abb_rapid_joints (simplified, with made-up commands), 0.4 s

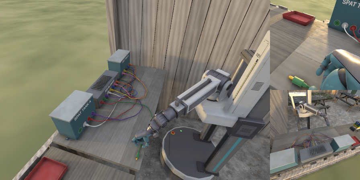R joints -45 78 39 -17 -40 66, 508 454 46, -5 42 -91, 100 -4 -7, 11, tips 17 27 104, 17 69 105, 6 36 87, -8 32 78, -18 32 70. Torso joints 662. Base. Camera 451 942 902, 15 -77 -62, -98 -21 2
MoveAbsJ [-45.3,77.5,38.7,-16.5,-40.0,65.7], v10, fine, tool0;
g_MoveTo 10.5;
Set_thumb [17.4,26.7,104.1];
Set_index [17.4,68.6,104.9];
Set_middle [6.4,35.9,86.8];
Set_ring [-8.2,31.5,78.1];
Set_little [-18.1,32.5,70.2];
Set_torso [661.8];
Set_base [0.0,0.0,0.0];

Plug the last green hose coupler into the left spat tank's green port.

MoveAbsJ [-46.2,77.0,51.5,-17.5,-39.7,67.3], v150, fine, tool0;
g_MoveTo 10.0;
Set_thumb [17.0,26.9,104.3];
Set_index [17.3,69.1,105.0];
Set_middle [6.2,35.8,87.2];
Set_ring [-8.2,31.4,77.7];
Set_little [-17.8,32.8,70.6];
Set_base [-0.1,0.0,0.0];
